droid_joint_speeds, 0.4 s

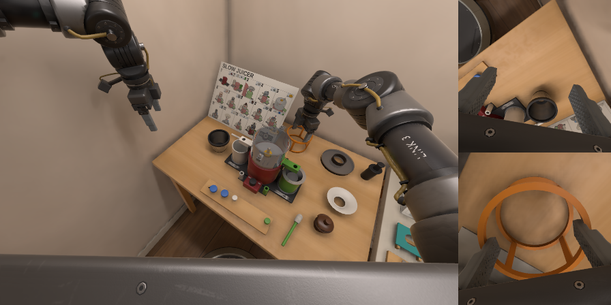R joints 89 12 -142 37 -51 39 -156, 687 -332 75, 0 0 -100, -97 -26 0, 90. L joints 120 29 -121 98 -71 24 73, 550 259 293, 1 0 -100, 99 14 1, 90. Torso joints 763. Base. Head 1 53. Camera 124 2 670, 60 1 -80, 2 -100 0

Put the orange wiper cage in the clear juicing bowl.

[0.47, 0.21, 0.20, 0.66, -0.27, -0.22, 0.08, 0.13, 0.00, 0.01, 0.00, 0.01, 0.00, 0.00, 0.00, 0.19, 0.000, 0.000, 0.000, 0.000, 0.00, 0.00]
